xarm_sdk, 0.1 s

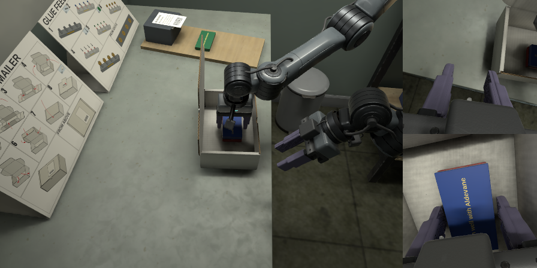R 575 -22 31, -1 -16 -99, -100 8 0, 68. L 486 200 168, 64 -4 -77, -7 -100 -1, 42. Base. Camera 689 629 791, -2 -63 -78, -100 3 0
right.set_servo_cartesian([574.6, -22.3, 30.5, 179.9, -9.2, -94.5])
right.set_gripper_position(619)
left.set_servo_cartesian([486.4, 200.5, 168.4, -179.3, -40.1, -4.7])
left.set_gripper_position(381)
base.move(0.0, 0.0, 0.0)

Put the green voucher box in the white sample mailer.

right.set_servo_cartesian([576.8, -22.7, 57.5, 183.3, -7.5, -95.0])
left.set_servo_cartesian([486.6, 200.5, 168.3, -179.3, -40.1, -4.7])
base.move(0.0, 0.1, 0.0)
